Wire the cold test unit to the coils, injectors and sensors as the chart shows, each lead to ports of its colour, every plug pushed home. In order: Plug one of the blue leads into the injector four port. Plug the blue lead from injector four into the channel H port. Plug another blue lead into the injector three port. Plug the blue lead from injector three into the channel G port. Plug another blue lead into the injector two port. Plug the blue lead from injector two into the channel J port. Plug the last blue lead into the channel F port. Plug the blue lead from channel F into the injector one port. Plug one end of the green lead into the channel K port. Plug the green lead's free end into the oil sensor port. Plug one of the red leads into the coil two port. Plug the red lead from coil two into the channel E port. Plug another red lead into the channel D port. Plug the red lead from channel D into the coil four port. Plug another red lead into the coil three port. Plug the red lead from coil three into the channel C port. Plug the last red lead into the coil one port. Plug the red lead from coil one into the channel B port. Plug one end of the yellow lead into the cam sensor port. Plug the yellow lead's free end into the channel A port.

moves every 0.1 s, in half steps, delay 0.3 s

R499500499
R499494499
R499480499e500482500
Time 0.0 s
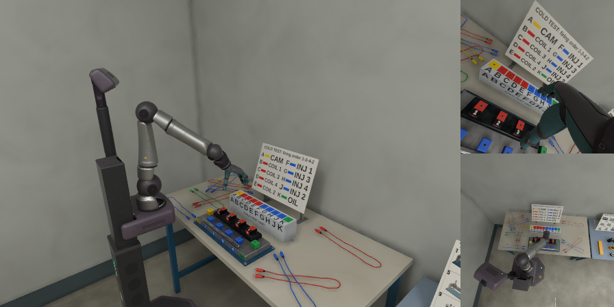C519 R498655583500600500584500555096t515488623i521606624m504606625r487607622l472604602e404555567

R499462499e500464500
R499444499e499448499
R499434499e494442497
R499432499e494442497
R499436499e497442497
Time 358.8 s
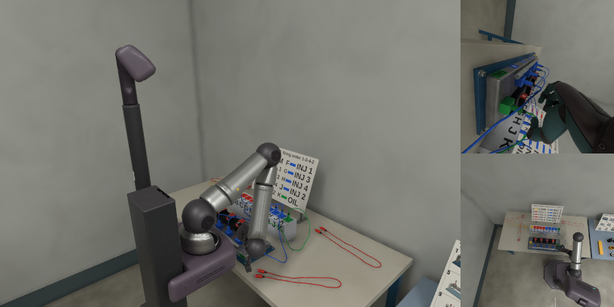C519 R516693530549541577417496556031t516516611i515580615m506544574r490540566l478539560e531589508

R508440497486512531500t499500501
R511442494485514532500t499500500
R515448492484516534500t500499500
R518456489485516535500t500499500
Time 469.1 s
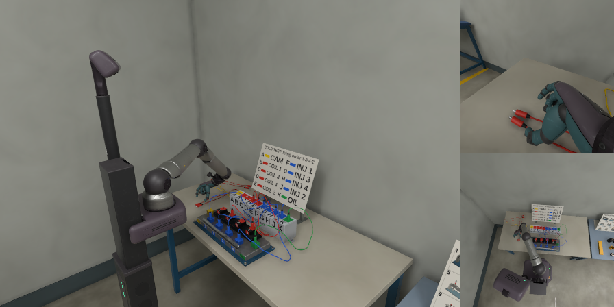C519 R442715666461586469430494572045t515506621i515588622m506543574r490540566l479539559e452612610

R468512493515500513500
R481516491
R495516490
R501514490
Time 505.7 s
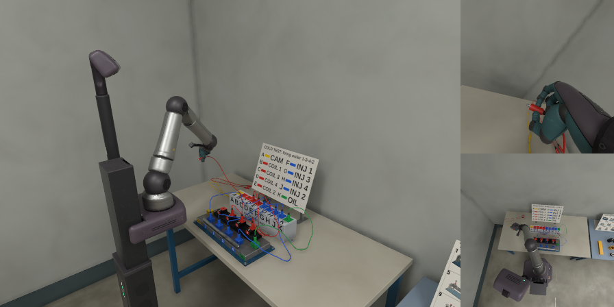C519 R449649671485595527477470593002t519534606i520557607m506545563r490543556l478541551e436551574

R518474500511510478500
R521482495511510478500
R523490489510510477500
R526498483509510475500
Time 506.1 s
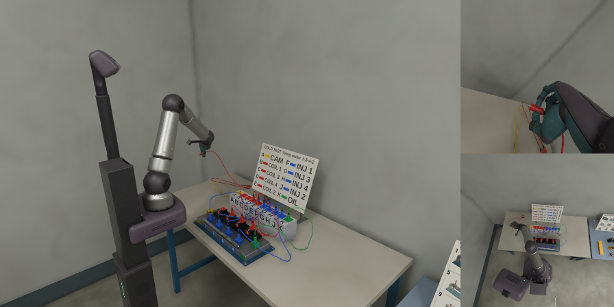C519 R452642673499594535478466591002t519534606i520557607m506545563r490543556l478541551e433547569

R530508476507510474500
R532516470506510473500
R535526464506512473500
R536532460504514471500
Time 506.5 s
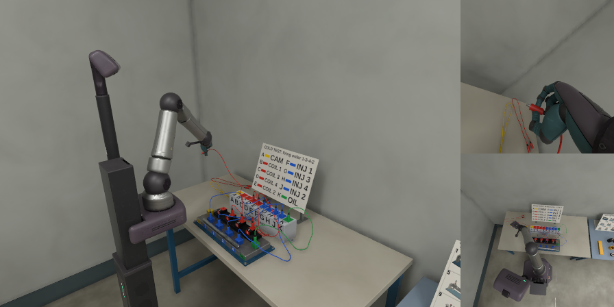C519 R456641672511592539478464591002t519534606i520557607m506545563r490543556l478541551e431546567

R540536455503514470500
R541538451501516469500
R544538445498516469500
R545538444495518469500
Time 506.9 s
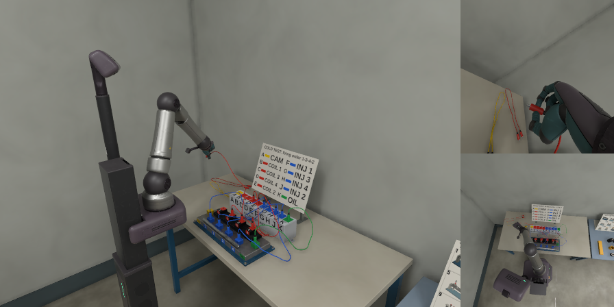C519 R463646666529587540479465591002t519534606i520557607m506545563r490543556l478541551e427546568

R545538441493520469500
R545536441493520469500
R543536439491522471500t502508497i500491495
R546534439491522471500t502507497
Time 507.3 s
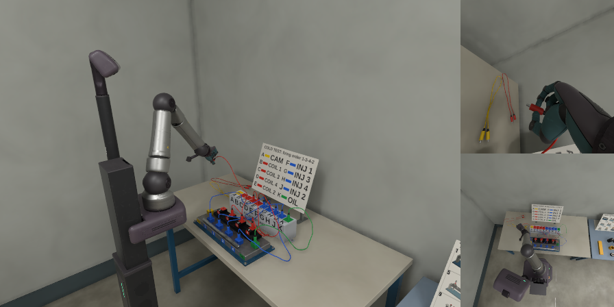C519 R470651659544582536482469593002t519534606i520557607m506545563r490543556l478541551e423547571

R546534436488522471500i500492495
R547534435488524471500t501509496i501490495
R547532435488524471500i502492495
R549532436486524471500t500508497i501492496
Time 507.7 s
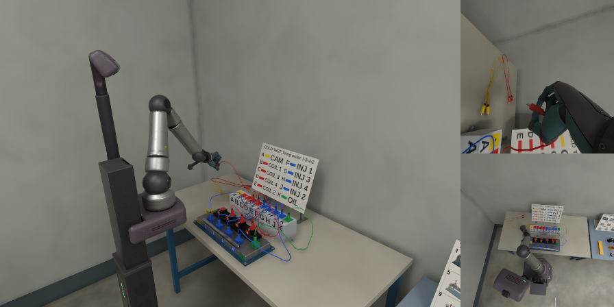C519 R478657650560575526489476596002t520534606i519557607m506545563r490543556l478541551e417549576

R552532439486524471500
R555534442486522474500t501509496i502491495
R558536447487522475500t501512494i502489493
R561538455486520477500t501511495i502490494r500500499
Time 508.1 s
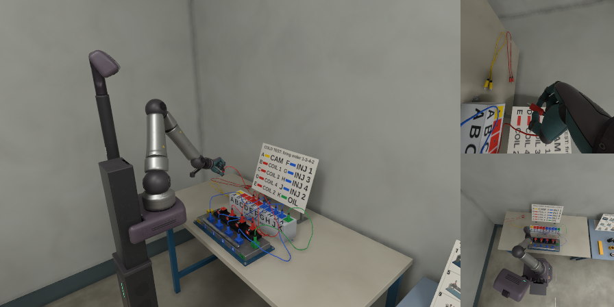C519 R486663639574566512498484599002t519534606i518557607m506545563r490543556l478541551e410555584

R563540465487520478500t501507497i502492496
R563542471486518480500
R562542478489516482500
R560542481491516484500
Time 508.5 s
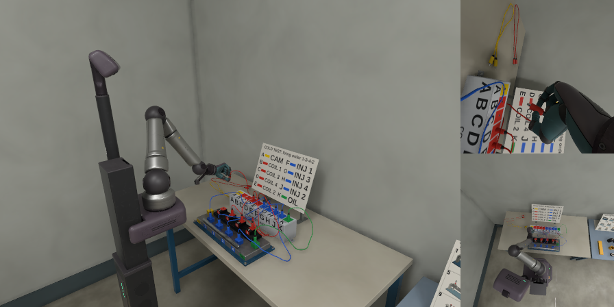C519 R497669630584555497509492599002t519534606i519557607m506545563r490543556l478541550e405567597

R557540487491514486500
R553540491492512488500
R549538496494510489500
R547536499494508492500
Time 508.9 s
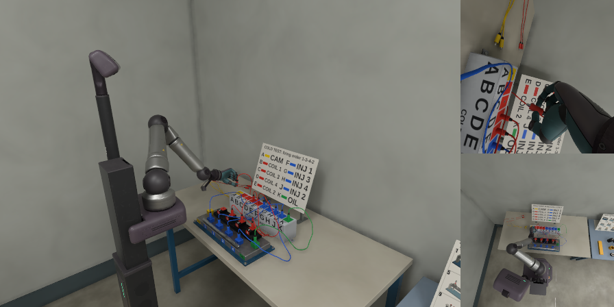C519 R507676627588546486518497598002t520534606i520557607m506545563r490543555l478541550e405580607

R543532506495506493500
R539528511
R535524512
R531522514
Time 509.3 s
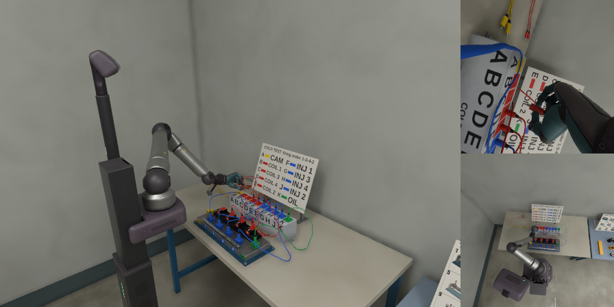C519 R514681627589542480522499598002t520534606i520557607m506545563r490543555l478541550e406589611

R523518510
R516514509
R509508505
R506504503
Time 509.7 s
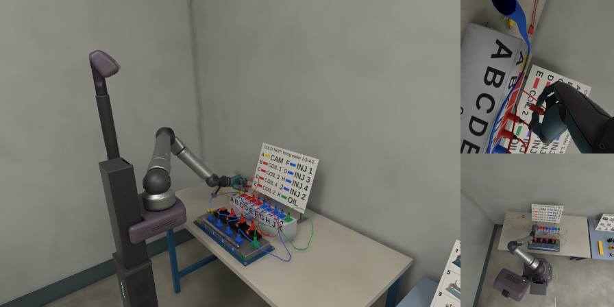C519 R520685629589540479523500597002t520534606i520557608m506545563r490543555l478541550e409595614

R503502500
hold
hold
hold
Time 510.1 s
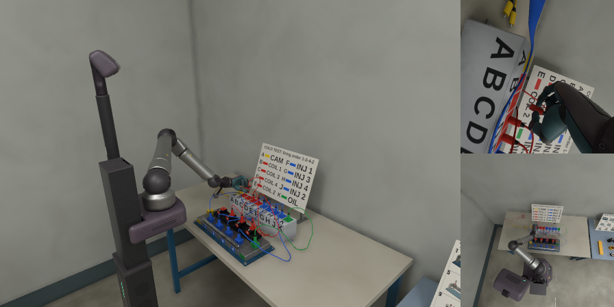C519 R522687631589540479523500597002t520534606i520557608m506545563r490543555l478541550e411598615

R498508496
R500516494
R498524493
R498526493
R498524496
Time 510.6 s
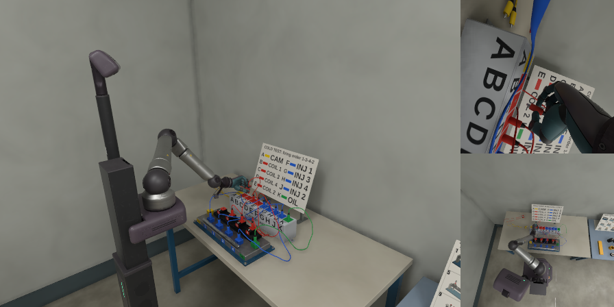C519 R522688631589540479523500597002t520534606i520557608m506545563r490543555l478541550e412599615

R498520496
R498516496
R500512497
R500508500504500498500
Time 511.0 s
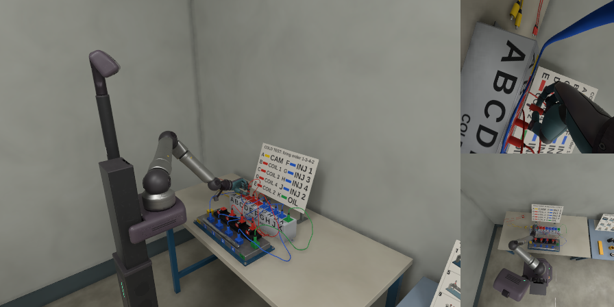C519 R521691630589540479523500597002t520534606i520557608m506545563r490543555l478541550e412602616

R500506503507500498500
R500506500510500498500
R500510497511500497500t501509496i501490494
R498514496510500498500t502511495i501489493
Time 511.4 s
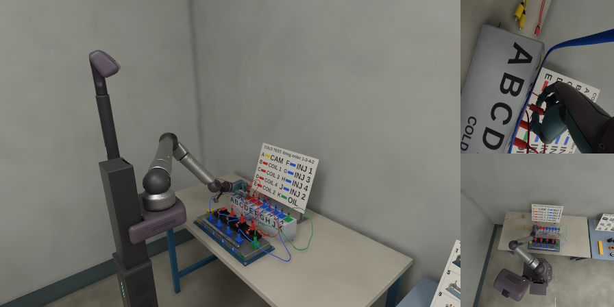C519 R521694630589540479523499597002t519534606i520557607m506545563r490543555l478541550e412604617

R498516496510500498500t503513494i502487492
R498518496t504515492i503486491
R500520497t504517491i504485490
Ri503484490
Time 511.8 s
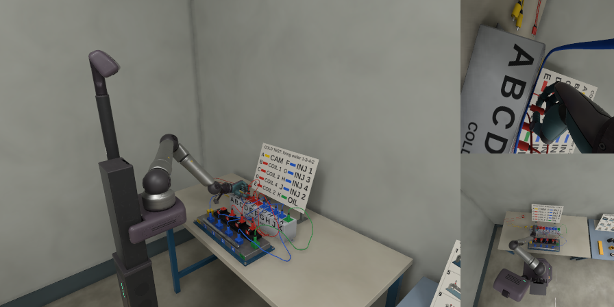C519 R521695630590540481523494597002t517534606i519557607m506545563r490543555l478541550e413606617

R501516496
hold
hold
hold
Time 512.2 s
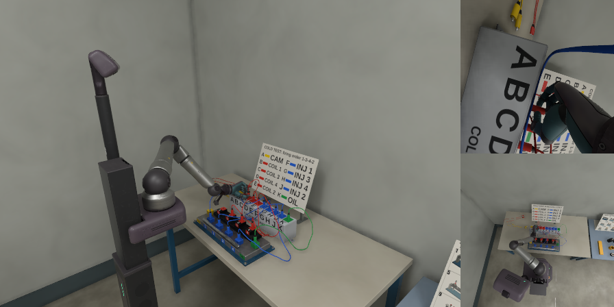C519 R521696630590540482523491597001t516535605i519557607m506545563r490543555l478541550e414608618

hold
R500502497493500502500t503510496i501489494
R500496500487500502500t500502499i500498499
Rt500498500i500501500
R500496500t500496500i501503500
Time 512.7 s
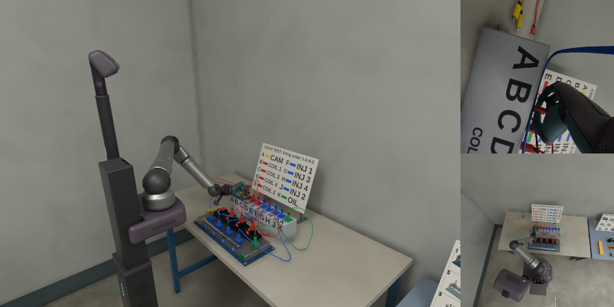C519 R522696630590540483523490597001t516535605i520557607m506545563r490543555l478541550e414608618

Rt500492500i500508500m500499502r500499501l500499501
R499496499t500492500i499510500m500499505r500499502l500499503
R496496499t501495501i499507500m500498507r500499505l501498506
R493494499500498500500i499502500m500499507r500499504
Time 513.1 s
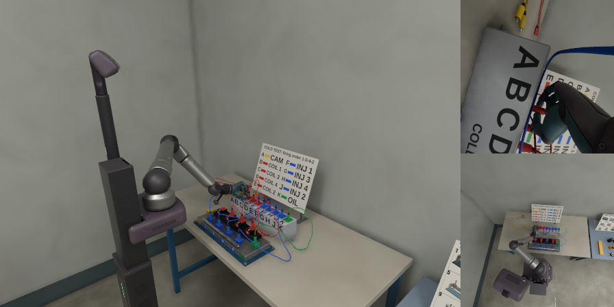C519 R522696631590540480523496597006t516532605i519560607m506545563r490543555l478541550e413607617

R487492499500494500500t501500501m500500506r500499506
R483488501500490500500r500499505l500500502
R479482503500484500500r500499504
R476476506500478500500m500500501l500500502
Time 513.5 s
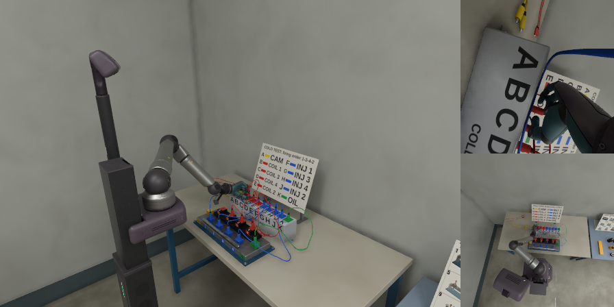C519 R521696631590540480523496597015t517525606i518568607m506543570r490542560l478539556e412607617

R479470508500472500500r500500501
R482464511500468500500l501500502
R487456515500464500500
R491448516500464500500
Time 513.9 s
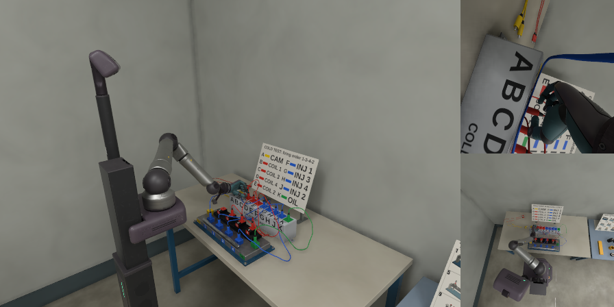C519 R518693632591540489513496599015t517525606i518568607m506543574r490540565l478539558e413602616

R495436520501468501500
R497426521501472501500e513442477
R494414524
R489410528500494500500
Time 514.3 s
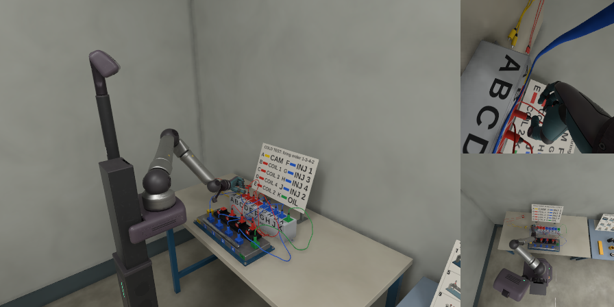C519 R516686636592539506495497600015t517525606i518568607m506543574r490540566l479539560e416595614

R482416532500506500500
R477430535500514500500
R478450531500518500500
R480468522500516500500
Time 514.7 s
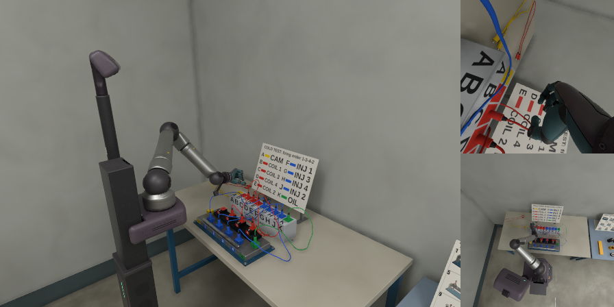C519 R515675640591540515485496599015t517525606i518568607m506543574r490540566l479539560e415587610

R487482512
R493490505
hold
hold
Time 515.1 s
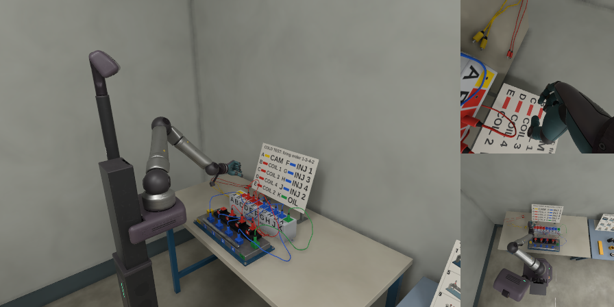C519 R511665645592540507494497600015t517525606i518568607m506543574r490540566l479539560e406580606

hold
hold
B505504500
B513510500
B523518500
